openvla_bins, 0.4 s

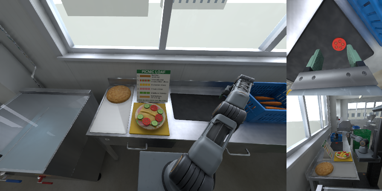R 651 24 753, 12 59 80, 77 45 -45, 67. Base. Camera 648, 0 -70 -72

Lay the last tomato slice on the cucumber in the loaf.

138 159 153 128 128 128 183 128 128 128
